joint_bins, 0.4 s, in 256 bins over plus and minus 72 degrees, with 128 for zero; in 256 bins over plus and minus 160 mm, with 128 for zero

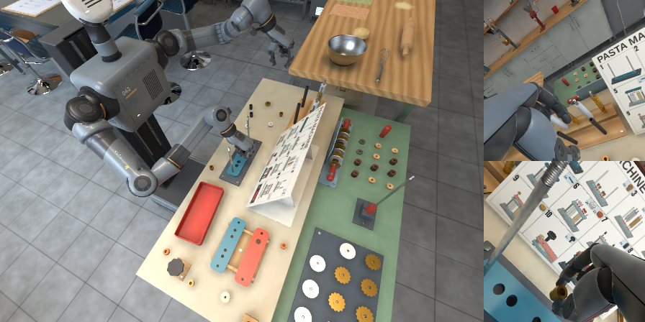R joints 50 27 -62 109 20 -95 68, 545 23 86, 1 -13 -99, 100 9 0, 5, tips 17 32 124, 25 63 124, 6 45 63, -14 43 57. L joints 38 71 -7 118 60 -101 51, 561 338 327, 0 0 -100, -97 -26 0, 19, tips 17 -21 123, 26 -71 125, 6 -44 75, -13 -40 67. Torso joints 610. Base. Camera 799 -430 857, -27 46 -85, 89 44 -5

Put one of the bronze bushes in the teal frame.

119 130 123 132 119 127 137 0 128 125 128 128 130 129 128 127 131 128 127 130 128 128 128 128 128 128 128 51 128 128 128 128 128 128 128 128 128 128 128 128 128 128 128 128
